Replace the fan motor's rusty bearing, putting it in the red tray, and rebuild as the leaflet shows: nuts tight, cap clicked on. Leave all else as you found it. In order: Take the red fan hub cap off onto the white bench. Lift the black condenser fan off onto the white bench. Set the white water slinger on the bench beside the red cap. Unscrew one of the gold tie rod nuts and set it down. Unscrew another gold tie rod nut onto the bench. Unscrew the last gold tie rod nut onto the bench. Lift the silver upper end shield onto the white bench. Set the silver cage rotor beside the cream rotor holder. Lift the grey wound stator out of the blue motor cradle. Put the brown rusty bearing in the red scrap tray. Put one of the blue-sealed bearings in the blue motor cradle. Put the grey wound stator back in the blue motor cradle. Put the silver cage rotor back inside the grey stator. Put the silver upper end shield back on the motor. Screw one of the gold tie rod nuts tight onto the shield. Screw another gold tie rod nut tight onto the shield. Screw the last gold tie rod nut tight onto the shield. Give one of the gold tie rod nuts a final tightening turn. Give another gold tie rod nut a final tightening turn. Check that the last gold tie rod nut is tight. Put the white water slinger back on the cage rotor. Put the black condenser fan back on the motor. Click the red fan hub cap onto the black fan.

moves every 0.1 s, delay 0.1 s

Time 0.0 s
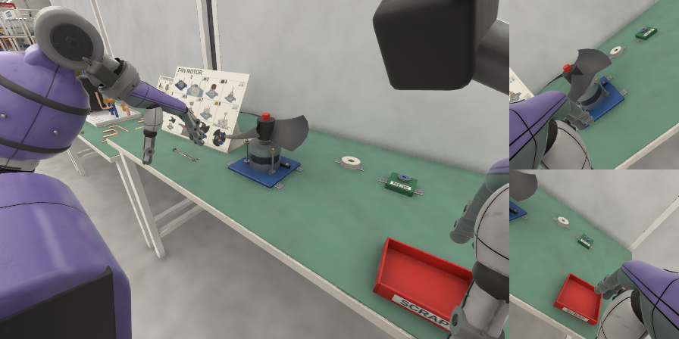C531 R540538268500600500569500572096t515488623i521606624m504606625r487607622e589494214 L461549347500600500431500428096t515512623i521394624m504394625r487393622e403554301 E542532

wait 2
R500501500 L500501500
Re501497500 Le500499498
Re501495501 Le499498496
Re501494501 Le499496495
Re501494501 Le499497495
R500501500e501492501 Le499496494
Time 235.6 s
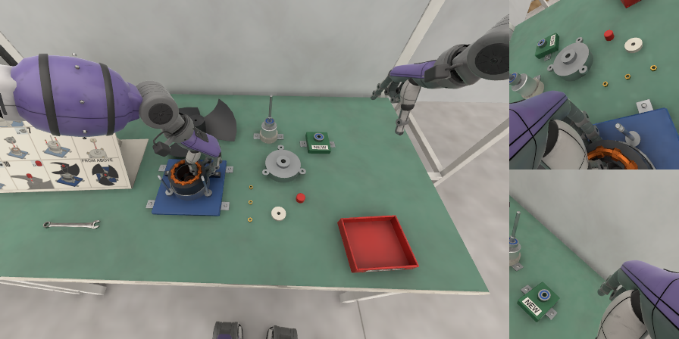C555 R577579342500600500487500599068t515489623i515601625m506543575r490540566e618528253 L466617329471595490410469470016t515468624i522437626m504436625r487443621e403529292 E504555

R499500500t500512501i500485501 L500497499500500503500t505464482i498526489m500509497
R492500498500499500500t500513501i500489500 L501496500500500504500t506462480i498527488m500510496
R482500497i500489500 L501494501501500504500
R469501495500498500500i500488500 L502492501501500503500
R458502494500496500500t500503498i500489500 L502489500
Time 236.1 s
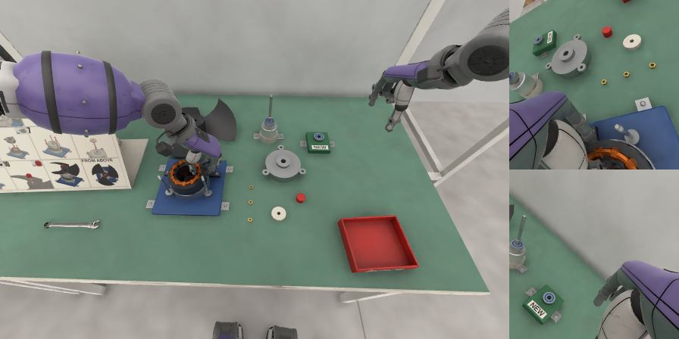C555 R568580341500600500485500599043t515504625i515579626m506544574r490540566e617529255 L466616329467594491411466470016t515468624i516436625m503436625r487444621e404528293 E504555

R449502492500495500500t500508499i500495500 L502484500500500502500
R444502491500495500500t500511500i500497500e484501526 L501478500
R441503490500495500500t500512500e480501529 L502468501
R441503490500495500500t500504500i500493499e476502531 L501465500t502463481i504528488m501508497
R441502490500495500500t501515498i502481496m500500498r500500498e473504532 L501465500
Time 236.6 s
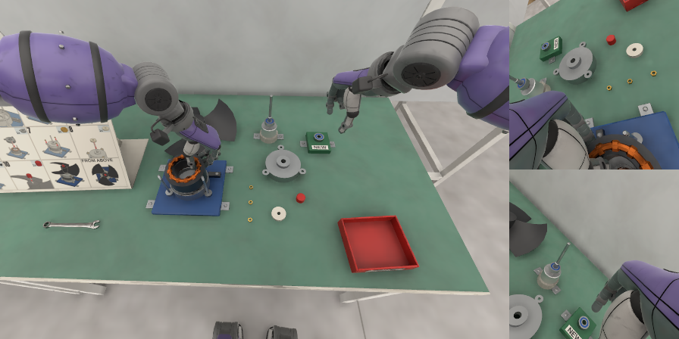C555 R542581338500600500477500597027t515517624i515574625m506543574r490540566e609530269 L466605329466594492411466469015t519467624i518435626m503437624r487444621e402523292 E504555

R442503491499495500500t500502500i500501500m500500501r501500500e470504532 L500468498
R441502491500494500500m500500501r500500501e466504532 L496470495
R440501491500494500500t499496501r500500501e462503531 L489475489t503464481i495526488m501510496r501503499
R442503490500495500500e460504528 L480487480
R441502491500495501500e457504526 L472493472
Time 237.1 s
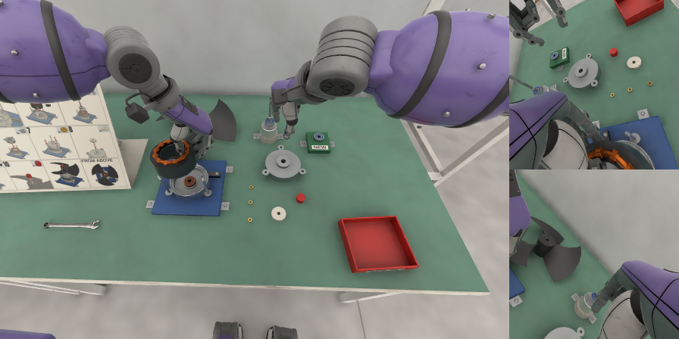C555 R507582334500600500467500594025t515519625i515574625m506543574r490540566e590532286 L460593323466594492411466470016t514467624i518435626m503436625r488444621e396518285 E504555

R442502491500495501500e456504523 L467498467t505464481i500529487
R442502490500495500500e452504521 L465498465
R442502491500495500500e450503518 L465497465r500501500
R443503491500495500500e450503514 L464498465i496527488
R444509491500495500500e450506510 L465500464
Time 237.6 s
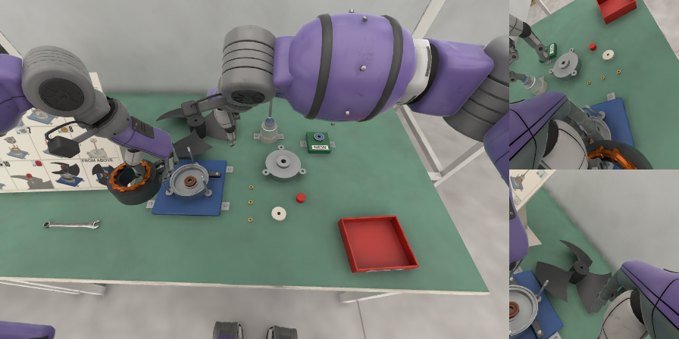C555 R480583330501600499459501591025t515519625i515575625m506543574r490540566e565533297 L443593307467594492411466470016t515467624i525437626m504436625r488443621e380522262 E504555

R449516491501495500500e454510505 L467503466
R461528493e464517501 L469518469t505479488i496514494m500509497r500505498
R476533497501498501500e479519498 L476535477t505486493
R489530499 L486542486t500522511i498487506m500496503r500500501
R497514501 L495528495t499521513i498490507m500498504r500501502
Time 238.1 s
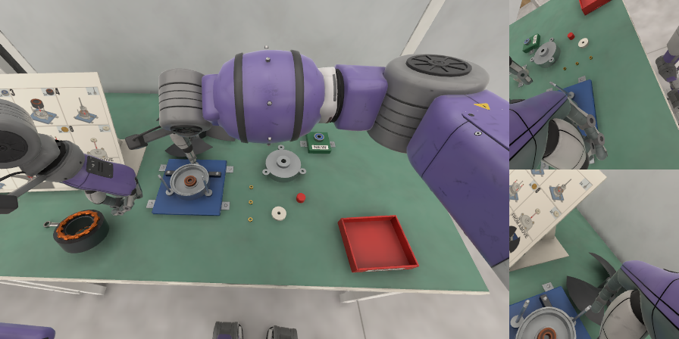C555 R462597328501600500454501589025t515519625i515575625m506543574r490540566e549541298 L429606294465593491412464470000t515442615i523451622m504444623r488447621e374528244 E504555

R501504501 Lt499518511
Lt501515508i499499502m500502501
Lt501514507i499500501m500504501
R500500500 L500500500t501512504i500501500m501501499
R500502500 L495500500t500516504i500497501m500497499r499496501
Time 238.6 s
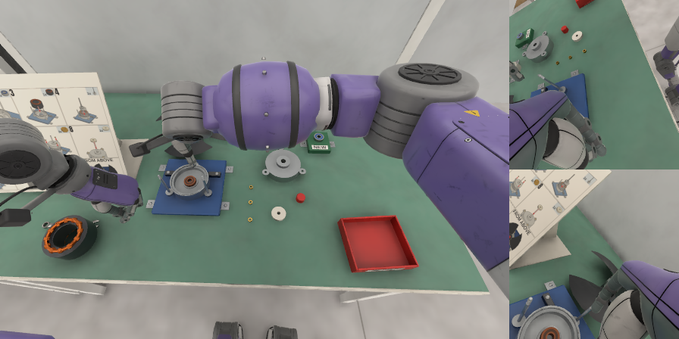C555 R462597328500600500454500589025t515519625i515575625m506543574r490540566e549542298 L428607294465593491412464470000t514444618i522449625m503446625r488449622e374528244 E504555

R500505500 L487500500500500499500t500528505i502486503m500490500r500490500
R500505499 L476499499t499538505i502478503m499479501r500480501
L466498499500500499500t499539506i501473503m500482501r500479500
L457497499500500498500t500522501i500483500m501486500
R500500501 L450498499499500497500i498492499r500492499
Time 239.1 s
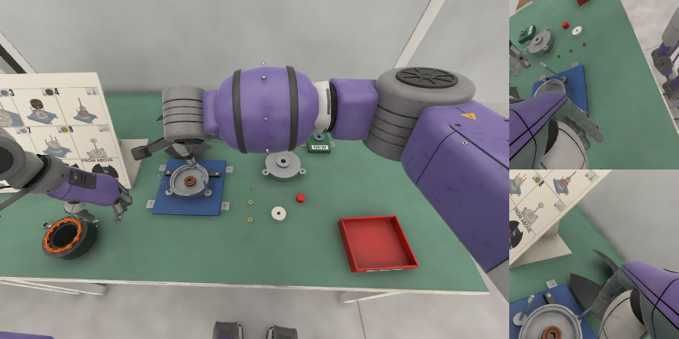C555 R462599328500600500454500589025t515519625i515575625m506543574r490540566e549543298 L415607294467594491411466470042t513482622i524424628m503426625r487425622e373530233 E504555

L452498499t501503501i498498498
L457498500500500499500
L469498500500500499500
L479499500t501499501
L489500500
